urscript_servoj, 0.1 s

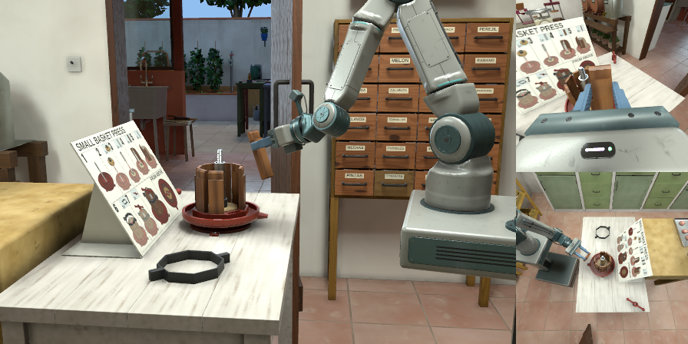R joints 32 23 44 144 36 -61 153, 551 -27 222, 89 -30 -35, -31 -95 1, 37. Torso joints 517. Base. Camera 103 1340 456, 31 -93 -21, -95 -32 0
servoj([0.5639, 0.3958, 0.7694, 2.5132, 0.6360, -1.0660, 2.6776])
rq_move(170)
set_torso([0.517])
set_base([0.000, 0.000, 0.0000])

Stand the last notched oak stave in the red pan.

servoj([0.3290, 0.6152, 0.7367, 2.4729, 0.7554, -1.4915, 2.7034])
rq_move(193)
set_base([0.000, 0.000, 0.0002])
